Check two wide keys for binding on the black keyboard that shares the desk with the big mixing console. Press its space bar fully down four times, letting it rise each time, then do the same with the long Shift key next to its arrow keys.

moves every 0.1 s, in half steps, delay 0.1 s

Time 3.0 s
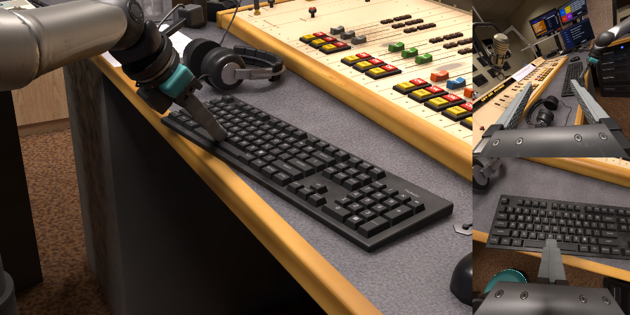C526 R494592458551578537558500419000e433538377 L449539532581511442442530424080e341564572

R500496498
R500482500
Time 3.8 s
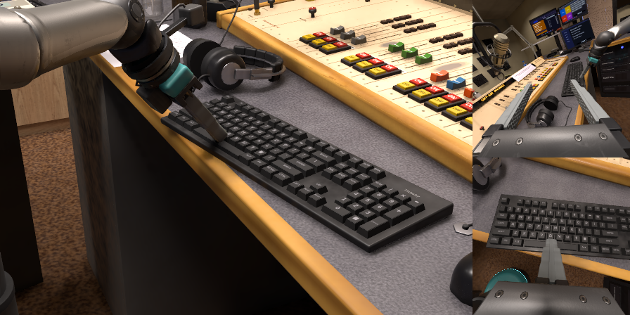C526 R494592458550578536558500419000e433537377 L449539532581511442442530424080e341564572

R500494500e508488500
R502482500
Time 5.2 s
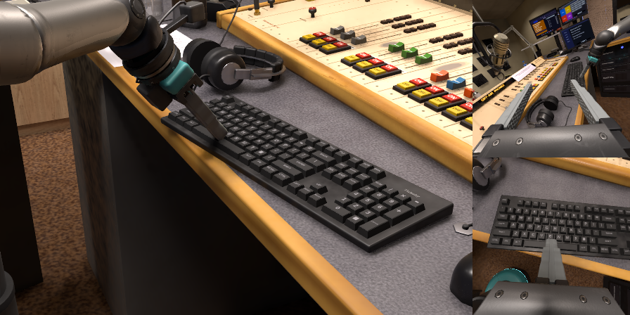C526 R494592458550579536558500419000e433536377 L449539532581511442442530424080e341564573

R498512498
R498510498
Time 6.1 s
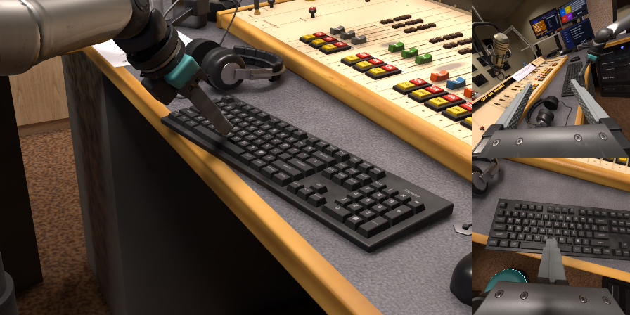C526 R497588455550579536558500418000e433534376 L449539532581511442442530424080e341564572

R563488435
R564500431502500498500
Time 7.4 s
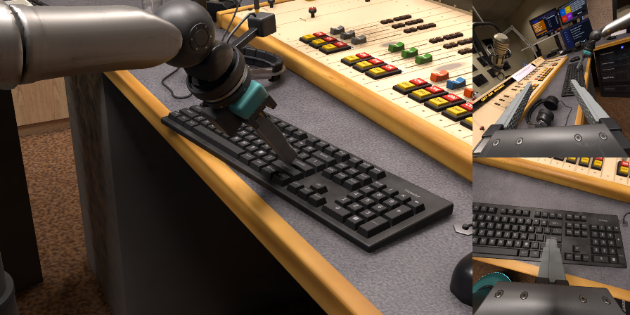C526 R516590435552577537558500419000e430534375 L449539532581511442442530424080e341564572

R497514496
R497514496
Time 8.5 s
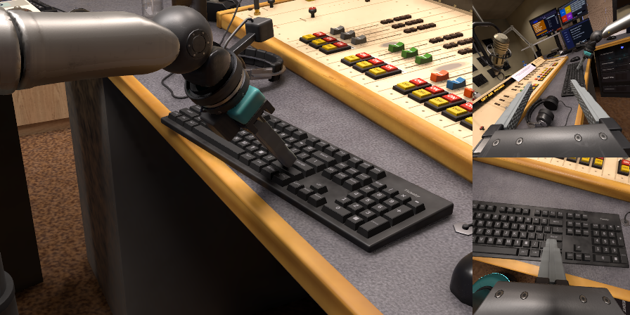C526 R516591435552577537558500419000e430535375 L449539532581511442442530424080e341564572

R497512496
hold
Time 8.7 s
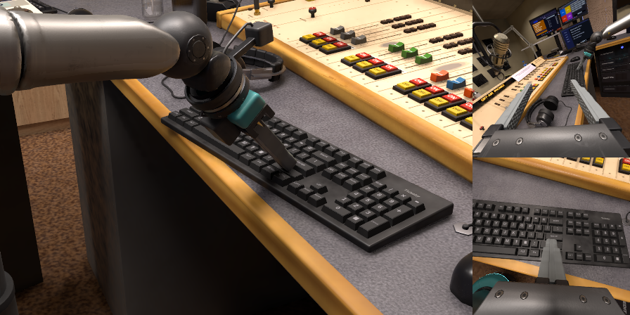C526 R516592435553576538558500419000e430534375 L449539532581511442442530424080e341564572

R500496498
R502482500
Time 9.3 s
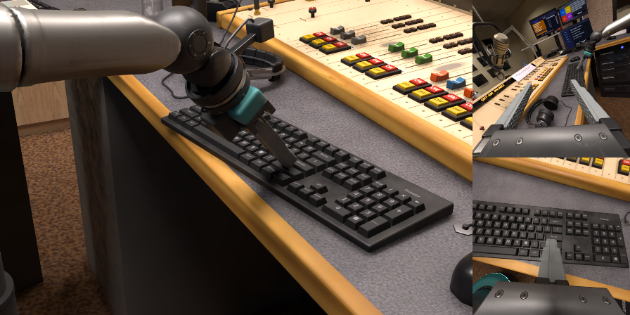C526 R516591435552577537558500419000e430534375 L449539532581511442442530424080e341564572

R497512496
hold
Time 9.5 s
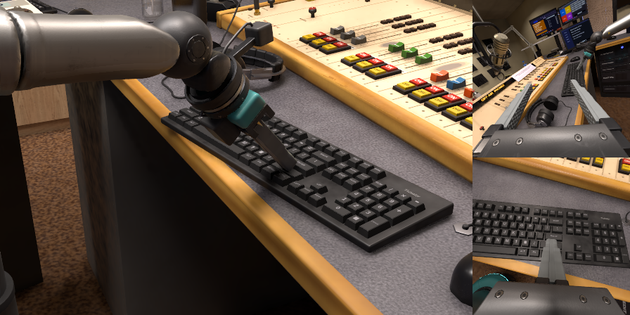C526 R516592435553576538558500419000e430534375 L449539532581511442442530424080e341564572

R500496500
R502482502
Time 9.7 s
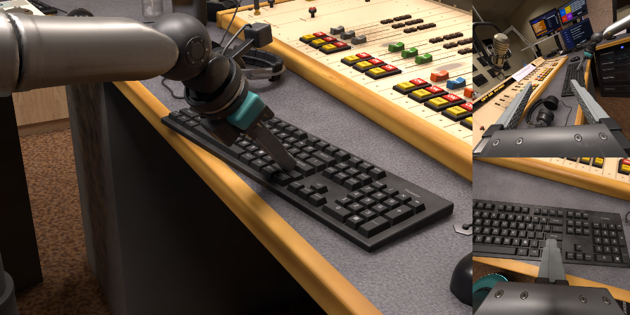C526 R516592435553576538558500419000e429535375 L449539533581511442442530424080e341564572

R502488502
R500506500
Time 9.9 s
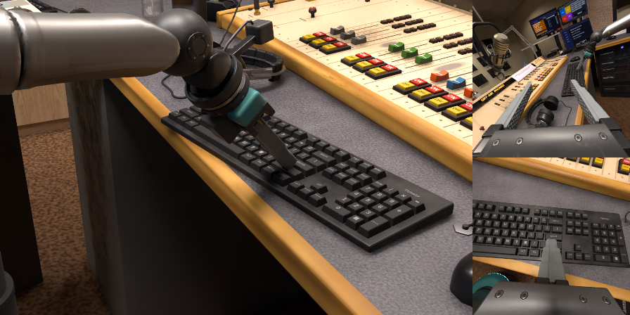C526 R516591435552576537558500419000e430534375 L449539532581511442442530424080e341564572

R498516498
R498512498
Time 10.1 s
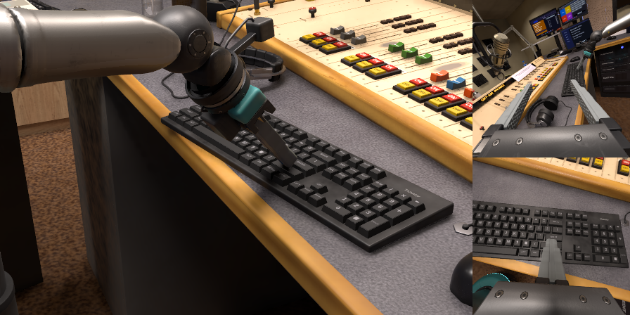C526 R516591435552577537558500419000e430534375 L449539532581511442442530424080e341564572

R497512496
R497512496
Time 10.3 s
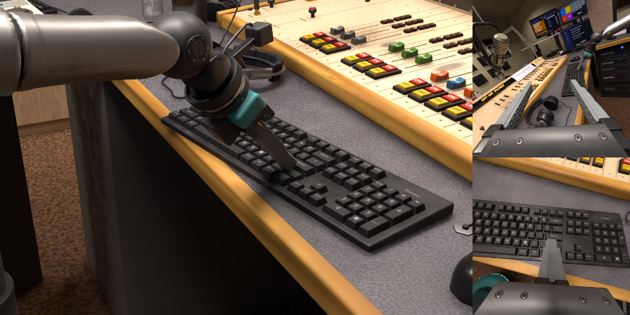C526 R516592435553576538558500419000e430535375 L449539532581511442442530424080e341564572

hold
hold
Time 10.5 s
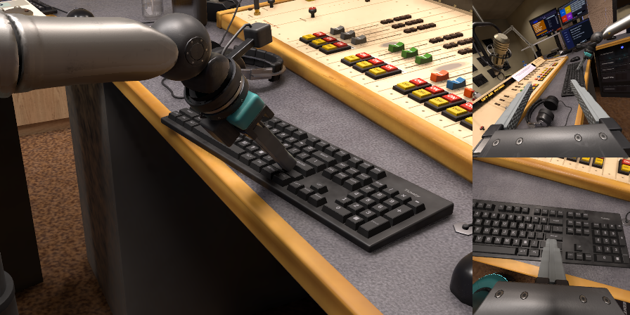C526 R516592435553576538558500419000e429535375 L449539533581511442442530424080e341564572

R500496498
R500478500498502502540
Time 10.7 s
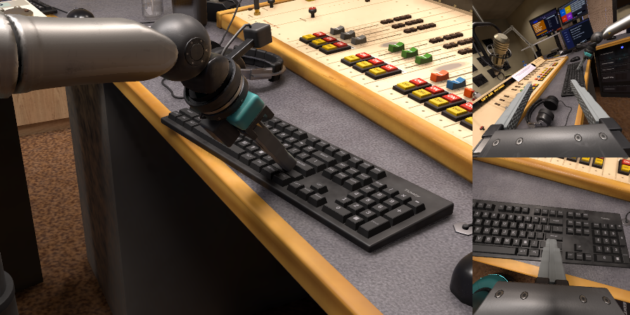C526 R516592435553576538558500419000e429535375 L449539533581511442442530424080e341564572

R498462500498500502540
R493456497500500500540
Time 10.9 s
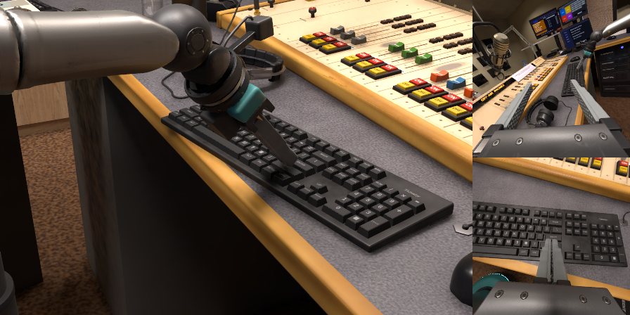C526 R516589435553576537558500418006e429535375 L449539532581511442442530424080e341564572

R488454492500500500540
R484454489500500500540
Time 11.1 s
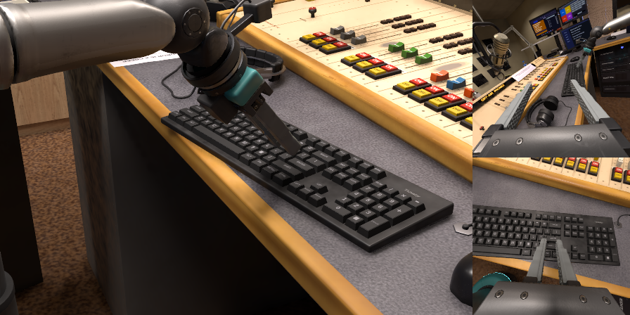C526 R515584434553576537558500418024e428535374 L449539532581511442442530424080e341564572

R484454489500500500540
R484456489500500500540
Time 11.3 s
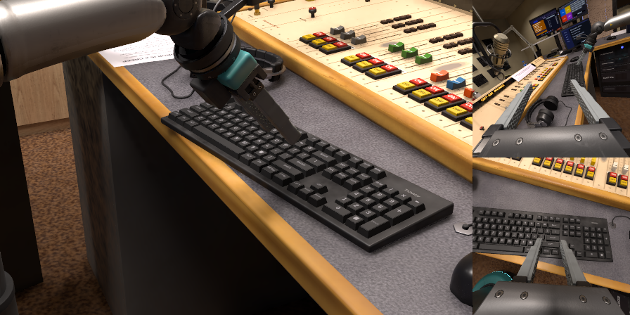C526 R513579433553576537558500418042e425537374 L449539532581511442442530424080e341564572

R484456489500500500534
R484456489
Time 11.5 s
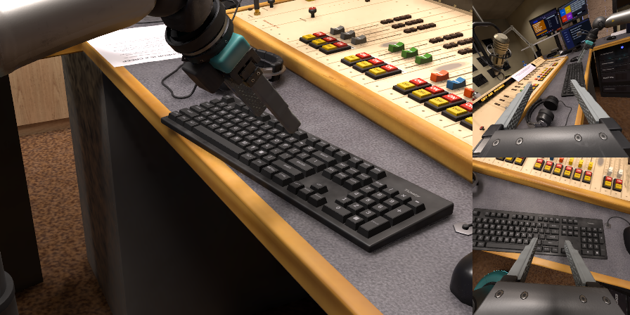C526 R511574431553576537558500418060e424539374 L449539532581511442442530424080e341564572

R484458491
R486462490
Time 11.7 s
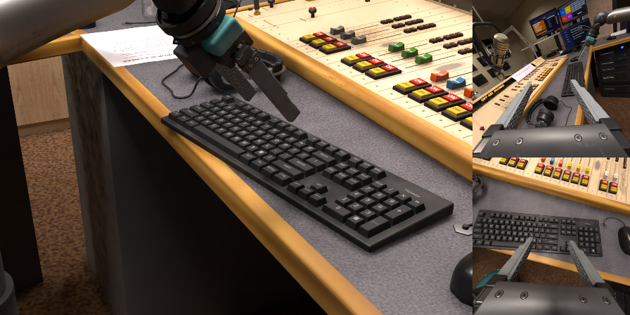C526 R509569430553576537558500418078e422540374 L449539532581511442442530424080e341564572

R491470494
R493478495
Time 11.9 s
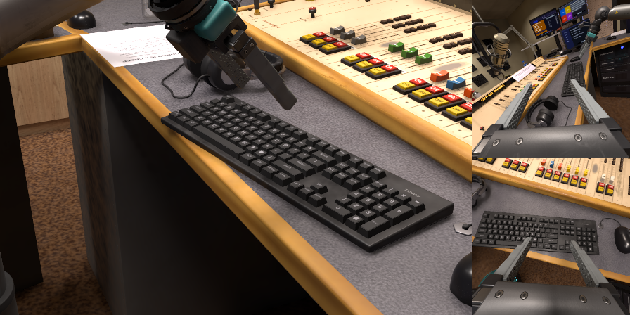C526 R508565429553576537557500418080e421540373 L449539532581511442442530424080e341564572

R497488496
hold
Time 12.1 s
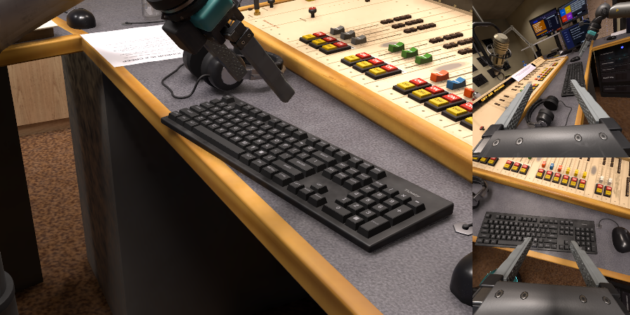C526 R507563428553576537557500418080e421540373 L449539532581511442442530424080e341564572

R500500500
hold
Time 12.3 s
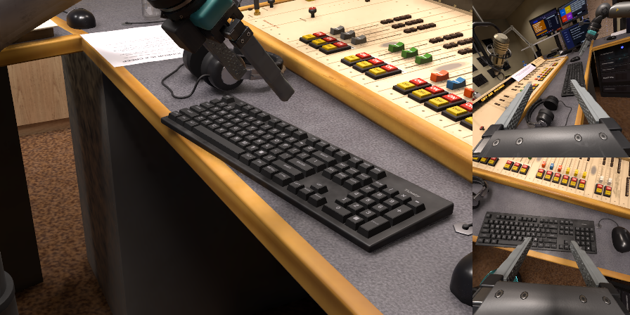C526 R507563428553577537557500418080e421540373 L449539532581511442442530424080e341564572

hold
hold
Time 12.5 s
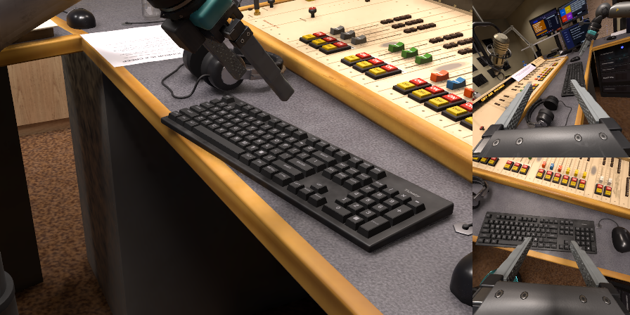C526 R507563428553576537557500418080e421540373 L449539532581511442442530424080e341564572

hold
hold
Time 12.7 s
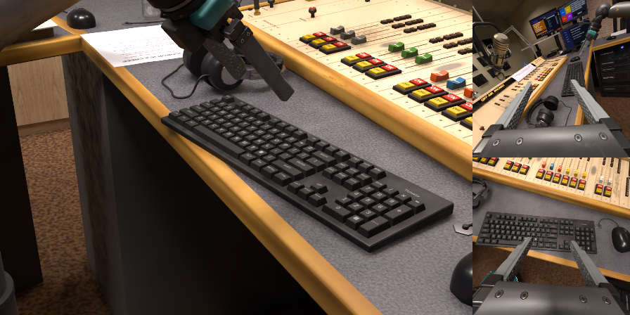C526 R507563428553576537557500418080e421540373 L449539532581511442442530424080e341564572

hold
hold
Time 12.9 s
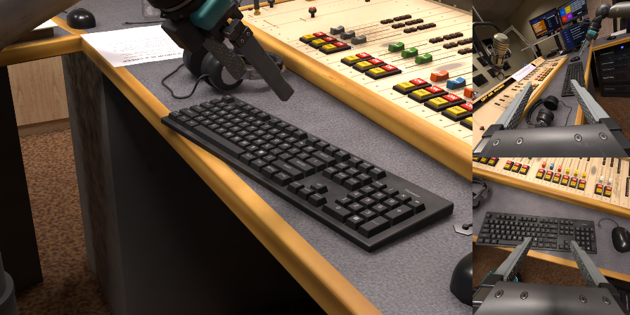C526 R507563428553576537557500418080e421540373 L449539532581511442442530424080e341564572

done
